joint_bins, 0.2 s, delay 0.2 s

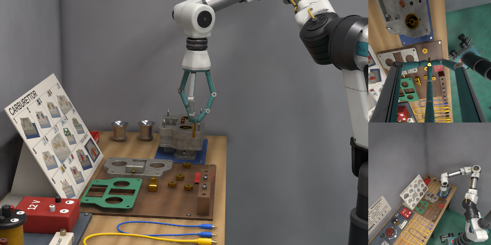R joints 51 123 -64 122 -77 72 76, 233 -501 157, 0 0 -100, -28 96 0, 6, tips 0 -10 198, 8 5 199, -8 5 199. Torso joints 391. Base. Camera 1109 966 644, -48 -83 -28, -87 49 2

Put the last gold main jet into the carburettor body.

136 133 115 109 131 131 101 0 128 128 128 128 128 128 128 128 128 129 128 128 128
